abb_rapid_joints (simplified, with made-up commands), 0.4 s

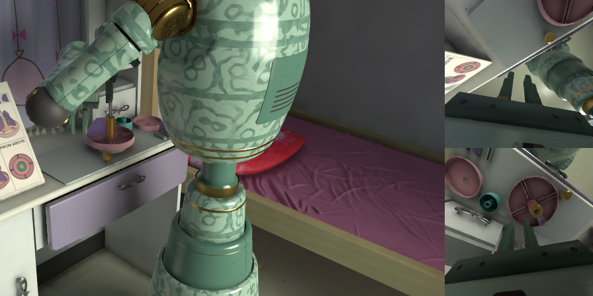R joints 56 10 -67 74 87 -113 51, 482 -43 162, 0 0 -100, -66 75 -1, 20. L joints 33 38 -52 114 90 -124 53, 362 188 158, -1 -1 -100, -72 -69 1, 22. Torso joints 425. Base. Camera -647 1036 752, 48 -77 -43, -82 -57 11
T_ROB_R: MoveAbsJ [56.3,9.5,-66.6,73.5,87.4,-113.4,51.2], v10, fine, tool0;
T_ROB_R: g_MoveTo 19.8;
T_ROB_L: MoveAbsJ [32.8,38.0,-52.2,114.2,90.1,-123.8,53.3], v10, fine, tool0;
T_ROB_L: g_MoveTo 22.0;
Set_torso [424.9];
Set_base [0.0,0.0,0.0];

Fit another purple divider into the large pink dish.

T_ROB_R: MoveAbsJ [48.8,25.9,-66.2,92.4,87.5,-112.7,72.9], v300, fine, tool0;
T_ROB_L: MoveAbsJ [32.9,38.0,-52.2,114.3,90.2,-123.8,53.4], v10, fine, tool0;
Set_base [0.0,0.1,0.0];
